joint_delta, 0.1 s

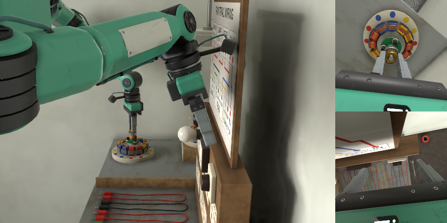R joints 70 54 -73 118 -118 86 -118, 574 -246 409, 35 0 -94, 0 -100 0, 110. L joints -16 78 -27 105 63 -54 -132, 338 534 125, 0 0 -100, -39 92 0, 25. Torso joints 896. Base. Camera 502 -928 653, -1 96 -30, 100 1 1

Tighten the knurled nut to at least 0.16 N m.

R500500500501500500500500 L501502496501501503474475 B500500500
